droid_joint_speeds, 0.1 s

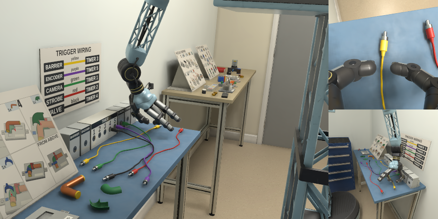R joints 47 85 15 81 94 -43 50, 532 -501 893, -24 -42 -88, -95 30 12, 22, tips 0 -24 158, 30 125 157, 0 22 160, -30 124 157. Torso joints 920. Camera 48 921 1350, 28 -93 -25, -95 -30 6

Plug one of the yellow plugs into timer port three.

[0.03, 0.11, -0.02, -0.15, 0.03, 0.00, -0.05, 0.85, 0.000, 0.000, 0.000, 0.000, 0.000, 0.000, 0.000, 0.000, 0.000, 0.000, 0.000, 0.000, 0.000]
